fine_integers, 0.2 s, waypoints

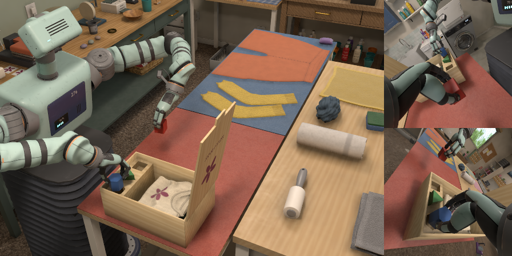R 409 -150 147, 2 4 -100, 51 86 4, 34, tips 13 15 104, 18 61 105, 3 62 105. L 401 128 177, -23 -8 -97, -16 99 -4, 32, tips 13 -15 105, 17 -60 105, 4 -60 105. Base. Camera 1074 -869 1004, -39 71 -58, 89 46 -3
40864,-15047,14744,8259,30223,694,3413,1343,1476,10447,1845,6126,10516,274,6172,10516,40075,12783,17748,2320,-28888,873,3205,1272,-1530,10468,1726,-5975,10509,372,-6015,10528,0,0,0

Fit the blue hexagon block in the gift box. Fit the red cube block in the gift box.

40786,-15078,14501,8269,30222,683,1933,1408,2300,10339,1830,5615,10420,274,5842,10433,40099,12660,17709,2331,-28896,885,1721,1351,-2428,10354,1789,-5538,10487,308,-5681,10454,0,-13,-2
